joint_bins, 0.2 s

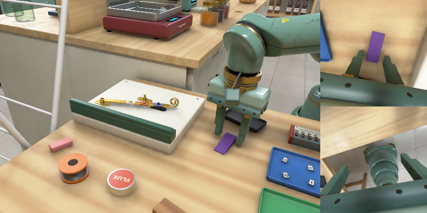R joints 113 6 -109 96 -97 86 -121, 411 22 261, 0 0 -100, 0 -100 0, 110. L joints -40 54 25 106 85 -88 109, 225 529 21, 1 -1 -100, 99 -11 1, 42. Torso joints 381. Camera 123 1000 350, 45 -74 -50, -85 -53 2

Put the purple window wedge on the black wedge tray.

128 128 128 128 128 128 128 255 128 128 127 128 127 128 129 97 128
